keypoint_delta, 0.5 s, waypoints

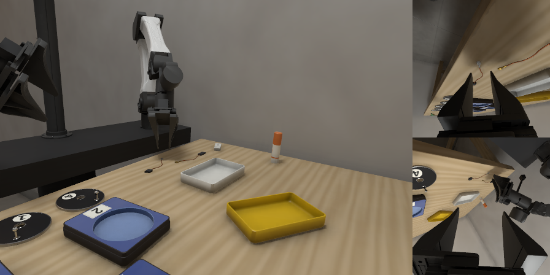R -333 88 544, 70 54 48, -10 -58 81, 75. L -118 229 756, 5 85 -52, 100 -1 9, 31. Camera 269, 1 25 97, 100 -5 0

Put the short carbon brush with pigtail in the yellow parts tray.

L501527490499499497499498496
